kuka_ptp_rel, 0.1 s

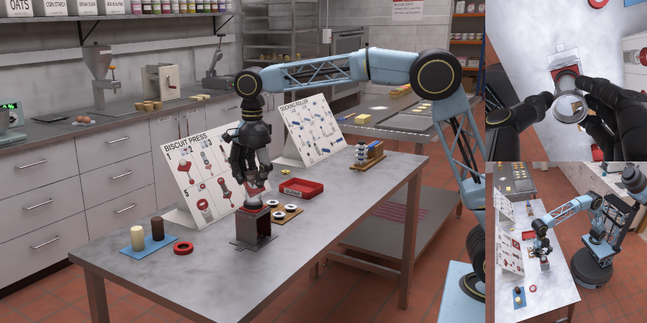R joints -12 18 -2 81 0 81 37, 708 113 204, 1 0 -100, 89 -46 1, 43, tips 0 -30 175, 30 21 176, 0 36 179, -30 22 177. Torso joints 227. Base. Camera 124 1245 661, 46 -84 -30, -88 -47 -3

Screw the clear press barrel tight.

PTP_REL {A1 -1.08, A2 0.00, A3 -1.36, A4 0.04, A5 0.30, A6 -0.10, A7 8.91}
GRIP(27.8)
